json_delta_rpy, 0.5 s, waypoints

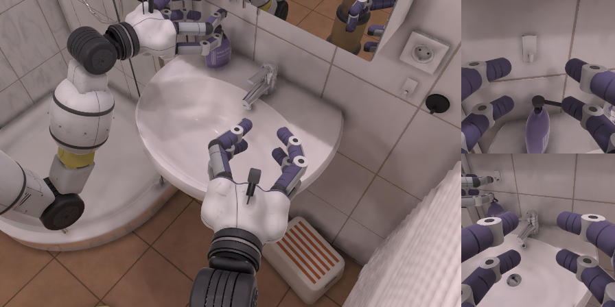R 701 232 231, 44 88 -19, 89 -46 -5, 50, tips 29 -38 235, 29 37 235, -29 38 235, -29 -39 235. L 684 694 198, 87 45 -20, 45 -89 0, 70, tips 30 48 235, 29 -48 234, -29 -48 234, -29 48 235. Camera 521 -192 888, 14 53 -84, 97 -24 1

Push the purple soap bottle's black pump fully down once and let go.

{"right": {"position": {"x": 0.0, "y": -0.2, "z": 0.1}, "thumb": {"thumb_x": 0.0, "thumb_y": -0.1, "thumb_z": 0.0}, "index": {"index_x": 0.0, "index_y": -0.1, "index_z": 0.0}, "middle": {"middle_x": 0.0, "middle_y": 0.2, "middle_z": 0.0}, "ring": {"ring_x": 0.0, "ring_y": -0.1, "ring_z": -0.1}}, "left": {"position": {"x": 2.6, "y": 0.7, "z": 2.3}, "rotation": {"roll": 0.2, "pitch": -0.4, "yaw": 0.3}, "grip": 0.32, "thumb": {"thumb_x": 0.0, "thumb_y": -5.0, "thumb_z": 0.0}, "index": {"index_x": 0.0, "index_y": 4.0, "index_z": 0.0}, "middle": {"middle_x": 0.0, "middle_y": 5.0, "middle_z": 0.0}, "ring": {"ring_x": 0.0, "ring_y": -5.0, "ring_z": 0.0}}}
